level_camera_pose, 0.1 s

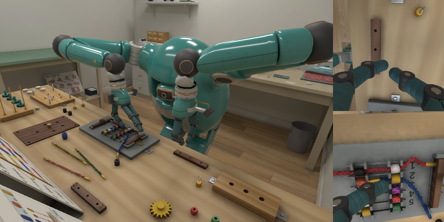R -149 391 704, 10 99 -8, 79 -13 -60, 85, tips 0 -9 141, 12 82 143, -12 103 128. L 67 341 540, 4 100 6, -61 7 -79, 48, tips 0 9 145, 12 -9 146, -12 -103 128. Base. Camera 434, 2 42 91, 100 -4 0
R463598426510599492579487440085t500500500i500500500m500500500 L517585385504600506439507421048t500500500i500500500m500500500 B500500500

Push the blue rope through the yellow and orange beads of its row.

R463600426510599492579487440086t500498504
